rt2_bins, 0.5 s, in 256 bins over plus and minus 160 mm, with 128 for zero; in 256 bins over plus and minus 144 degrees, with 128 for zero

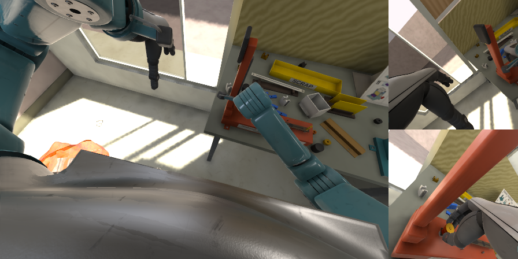R 477 -114 885, 8 -4 -100, 88 -46 9, 19, tips 15 26 124, 24 60 126, 7 60 126. L 387 158 1107, 0 0 -100, -100 0 0, 96, tips 15 12 123, 21 -106 124, 4 -106 125. Base. Camera 121 14 1361, 42 10 -90, 24 -97 0

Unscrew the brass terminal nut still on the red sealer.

0 129 129 128 128 128 154 247 128 131 128 128 126 127 128 126 128 128 128 128 128 128 128 0 128 128 128 128 128 128 128 128 128 128 128 128
